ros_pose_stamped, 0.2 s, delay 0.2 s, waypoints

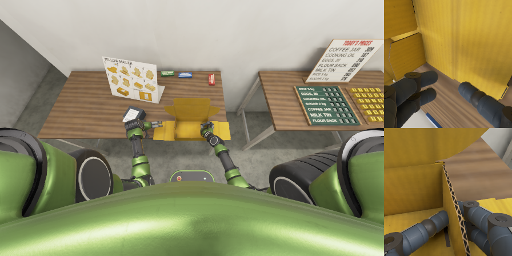R 520 -121 27, 82 -17 -54, -14 -99 10, 0, tips 0 -6 141, 12 7 145, -12 8 143. L 493 245 58, 40 -62 -67, 12 76 -63, 25, tips 0 21 145, 12 -20 147, -12 -21 146. Base. Head 0 66. Camera 87 1 910, 41 0 -91, 0 -100 0
right_pose: {position: {x: 0.5198, y: -0.1208, z: 0.0275}, orientation: {x: 0.877, y: -0.038, z: 0.473, w: 0.078}}
right_gripper: {position: 0.0000}
right_thumb: {thumb_x: 0.0000, thumb_y: -0.0059, thumb_z: 0.1406}
right_index: {index_x: 0.0115, index_y: 0.0069, index_z: 0.1453}
right_middle: {middle_x: -0.0115, middle_y: 0.0079, middle_z: 0.1433}
left_pose: {position: {x: 0.4934, y: 0.2447, z: 0.0579}, orientation: {x: -0.013, y: 0.914, z: -0.344, w: 0.215}}
left_gripper: {position: 0.0245}
left_thumb: {thumb_x: 0.0000, thumb_y: 0.0211, thumb_z: 0.1454}
left_index: {index_x: 0.0115, index_y: -0.0202, index_z: 0.1466}
left_middle: {middle_x: -0.0115, middle_y: -0.0207, middle_z: 0.1465}
base: {forward: 0.0000, left: 0.0000, turn_left: 0.000}
head: {pan: 0.001, tilt: 1.152}

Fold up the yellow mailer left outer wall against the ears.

right_pose: {position: {x: 0.5156, y: -0.1201, z: 0.0140}, orientation: {x: 0.875, y: -0.039, z: 0.475, w: 0.079}}
right_thumb: {thumb_x: 0.0000, thumb_y: 0.0128, thumb_z: 0.1299}
right_index: {index_x: 0.0115, index_y: -0.0139, index_z: 0.1350}
right_middle: {middle_x: -0.0115, middle_y: -0.0072, middle_z: 0.1361}
left_pose: {position: {x: 0.4038, y: 0.2355, z: 0.0671}, orientation: {x: -0.054, y: 0.838, z: -0.525, w: 0.138}}
left_gripper: {position: 0.0211}
left_thumb: {thumb_x: 0.0000, thumb_y: 0.0203, thumb_z: 0.1455}
left_index: {index_x: 0.0115, index_y: -0.0195, index_z: 0.1462}
left_middle: {middle_x: -0.0115, middle_y: -0.0189, middle_z: 0.1471}
base: {forward: 0.0006, left: -0.0003, turn_left: -0.001}
